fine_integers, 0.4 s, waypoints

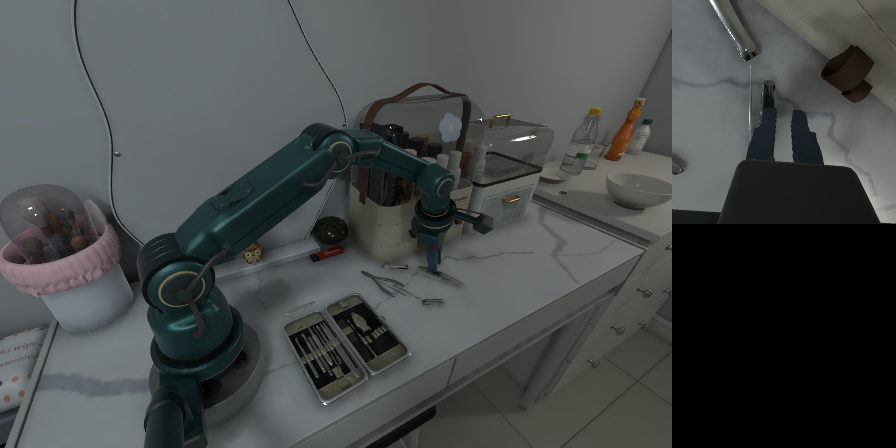R 463 39 771, 33 14 -93, 81 46 36, 13. Camera 41 -320 1180, 39 76 -52, 89 -45 0
46287,3946,77130,14710,24882,4382,1273

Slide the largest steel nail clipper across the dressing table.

48726,-324,76898,14592,24672,4799,1301
